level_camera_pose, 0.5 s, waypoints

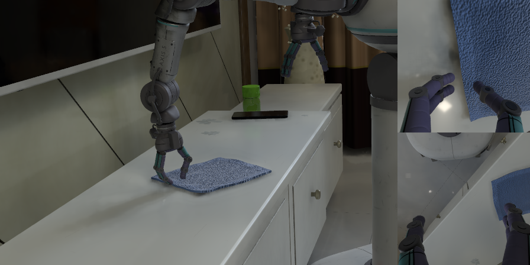R 210 198 1373, 0 100 0, -90 0 -44, 83, tips 0 -50 96, 8 49 97, -8 49 97. L -71 383 1270, 10 99 5, 89 -11 45, 20, tips 0 16 96, 8 -15 97, -8 -15 97. Camera 826, -1 23 97, 100 6 0
R553550593500600500410500456083t500500500i500500500m500500500 L482596568510599505589489545020t500500500i500500500m500500500

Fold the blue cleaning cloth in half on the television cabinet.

L483600568510599505589489544013t500496500i500504500m500504500
